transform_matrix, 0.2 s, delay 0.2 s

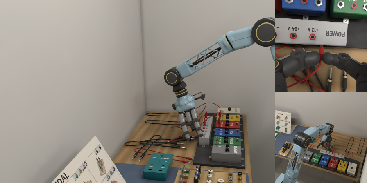R 664 -51 75, -37 1 -93, -16 98 7, 3, tips 0 -14 158, 30 94 176, 0 12 160, -30 94 176. Base. Camera 241 1500 722, 41 -87 -27, -91 -41 -5
matrix: -0.916 -0.162 -0.368 0.664 -0.177 0.984 0.005 -0.051 0.361 0.070 -0.930 0.075; gripper: 0.003; thumb: 0.000 -0.014 0.158; index: 0.030 0.094 0.176; middle: 0.000 0.012 0.160; ring: -0.030 0.094 0.176
base: 0.000 0.000 0.000

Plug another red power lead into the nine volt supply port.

matrix: -0.938 -0.113 -0.327 0.672 -0.129 0.991 0.025 -0.051 0.321 0.066 -0.945 0.092; gripper: 0.000; thumb: 0.000 -0.005 0.153; index: 0.030 0.099 0.174; middle: 0.000 -0.001 0.153; ring: -0.030 0.099 0.174
